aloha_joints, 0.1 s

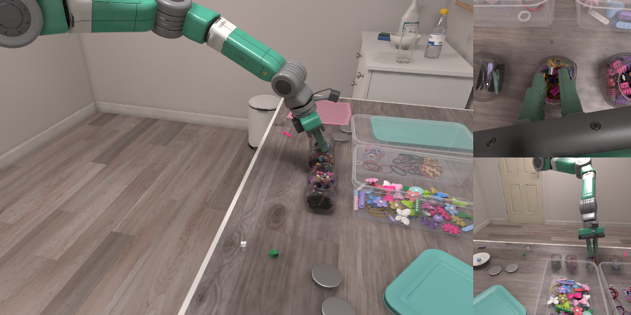R joints -59 88 118 66 -82 -37 145, 632 324 90, 48 15 -87, 30 -96 0, 17. Torso joints 208. Camera 632 -552 559, -24 82 -52, 96 28 0
[-1.024, 1.539, 2.067, 1.159, -1.425, -0.643, 2.525, 0.15, 0.208]

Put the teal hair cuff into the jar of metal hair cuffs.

[-1.028, 1.547, 2.062, 1.166, -1.428, -0.650, 2.525, 0.15, 0.208]
